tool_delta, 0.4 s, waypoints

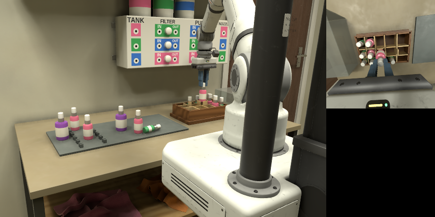R 191 225 1270, 1 100 -1, -86 0 -50, 17. Base. Camera 382, 0 26 96, 100 -2 0

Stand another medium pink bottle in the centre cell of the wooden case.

R500501523500500500483 B500500500
